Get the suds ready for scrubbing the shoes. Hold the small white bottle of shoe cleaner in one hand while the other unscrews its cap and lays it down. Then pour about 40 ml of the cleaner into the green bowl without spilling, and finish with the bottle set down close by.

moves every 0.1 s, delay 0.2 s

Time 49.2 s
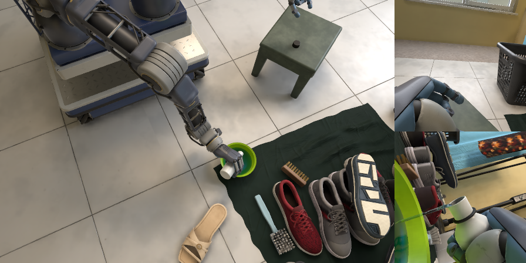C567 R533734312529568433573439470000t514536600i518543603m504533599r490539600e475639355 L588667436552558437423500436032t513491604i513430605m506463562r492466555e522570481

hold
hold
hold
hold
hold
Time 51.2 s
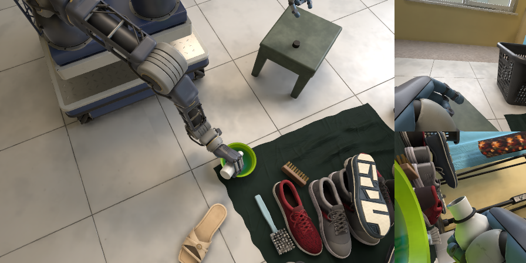C567 R533734312529568433573439470000t514536600i518543603m504533599r490539600e475639355 L588667436552558437423500436032t513491604i513430605m506463562r492466555e522570481

hold
R500500500502500498500
R500501501505500496500
R500501500506500495500
R500501500507500495500
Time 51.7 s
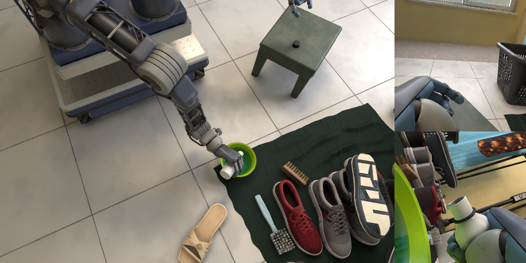C567 R533734312531569435572438469000t514536600i518543603m504533599r490539600e475639355 L588667436552558437423500436032t513491604i513430605m506463562r492466555e522570481

R500502500508500495500
R500502500508500494500
R500501500507500495500
R500501501505500496500
R500500500503500497500
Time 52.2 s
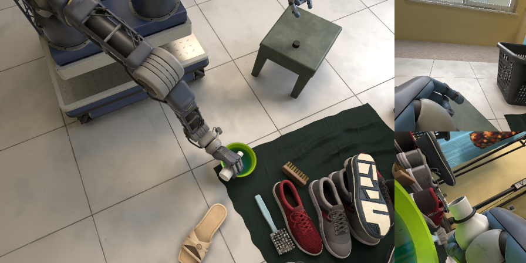C567 R533736313538574444566436460000t514536600i518543603m504533599r490539600e473640352 L588667436552558437423500436032t513491604i513430605m506463562r492466555e522570481

hold
hold
hold
hold
hold
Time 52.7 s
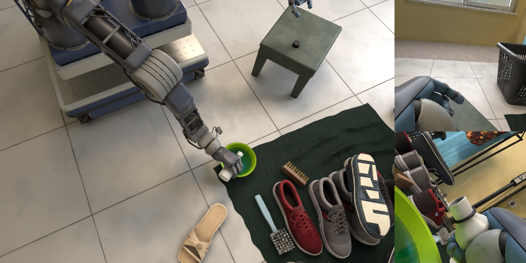C567 R533736313540575447564436457000t514536600i518543603m504533599r490539600e472640350 L588667436552558437423500436032t513491604i513430605m506463562r492466555e522570481

hold
hold
hold
R500498501502500498500
R500498501505500496500
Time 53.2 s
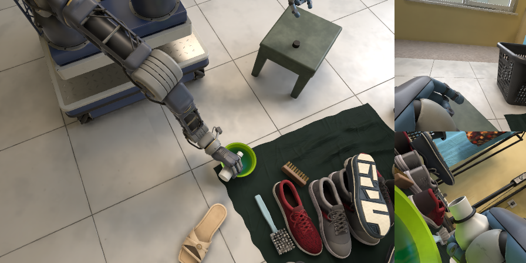C567 R533736313540575447564436457000t514536600i518543603m504533599r490539600e472640350 L588667436552558437423500436032t513491604i513430605m506463562r492466555e522570481

R501497501509500494500
R502497502513500491500
R502496503515500489500
R502495503516500488500
R503493503517500487500
